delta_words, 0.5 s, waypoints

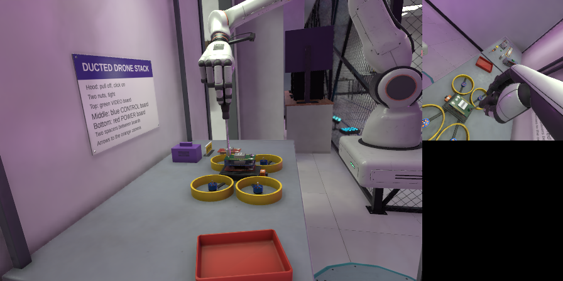R 42 70 840, -4 100 0, -16 0 -99, 26, tips 22 41 176, 34 87 178, 9 89 178, -15 61 79, -31 60 73. Base. Camera 1215, -2 25 97, 100 8 0

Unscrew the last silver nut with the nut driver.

R right 1 down 1 near 1 ccw 15 tipright 1 open 1t500499500i500501500m500501500r500501500l501500500 B500500500
